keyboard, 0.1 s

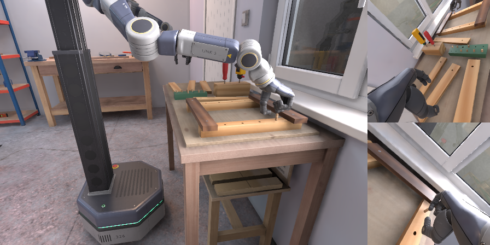R 301 238 619, 6 100 2, 97 -6 23, 8, tips 18 31 106, 18 63 108, 6 44 74, -10 41 65, -22 39 59. L -14 127 1330, 0 100 0, -90 0 44, 60, tips 15 -9 125, 23 -84 126, 6 -84 125, -10 -40 66, -22 -39 59. Base. Camera 1065, -1 39 92, 100 2 0

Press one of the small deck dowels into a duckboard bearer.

R> d1 f6 w1
